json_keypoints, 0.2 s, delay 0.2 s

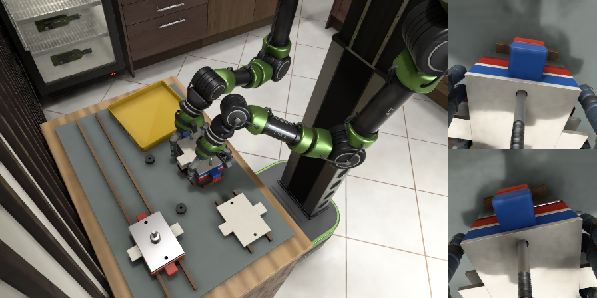R 463 -122 917, -4 9 -100, -99 11 5, 115, tips 0 -67 145, 12 65 147, -12 65 147. L 462 -23 921, -4 -9 -100, 100 5 -4, 115, tips 0 67 145, 12 -65 146, -12 -65 147. Base. Camera 784 467 1783, -37 -48 -80, -84 54 6
{"right": {"points": [467.3, -132.5, 1036.1, 529.9, -129.2, 913.5, 396.1, -114.6, 919.7], "thumb": [0.0, -66.7, 145.4], "index": [11.5, 64.8, 146.8], "middle": [-11.5, 65.5, 147.0]}, "left": {"points": [466.4, -12.2, 1040.8, 529.2, -19.4, 918.5, 394.5, -25.9, 924.2], "thumb": [0.0, 66.8, 145.2], "index": [11.5, -65.4, 146.4], "middle": [-11.5, -65.3, 146.7]}, "base": [0.0, 0.0, 0.000]}

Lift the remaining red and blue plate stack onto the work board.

{"right": {"points": [467.2, -132.7, 1035.3, 529.2, -129.3, 912.9, 396.7, -114.8, 918.9], "thumb": [0.0, -64.7, 145.4], "index": [11.5, 63.0, 146.8], "middle": [-11.5, 64.0, 147.0]}, "left": {"points": [466.2, -11.8, 1034.3, 528.5, -19.0, 912.2, 395.3, -25.7, 917.5], "thumb": [0.0, 64.3, 145.3], "index": [11.5, -63.0, 146.4], "middle": [-11.5, -63.5, 146.7]}, "base": [-0.1, 0.0, 0.000]}
